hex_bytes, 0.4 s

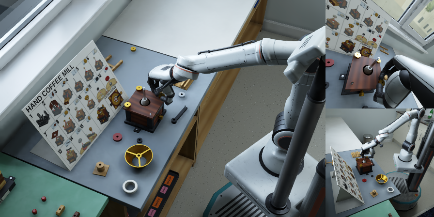R -15 1299 1223, 0 100 0, -59 0 81, 3, tips 23 48 153, 26 83 155, 9 64 89, -14 61 80, -31 60 72. Base. Camera 1389, 0 74 67, 100 1 0

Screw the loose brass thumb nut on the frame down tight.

7C58047F17EF81082BFFF7C46FF8787D98EE88E80080080080380E7FF7F38037F9800800800
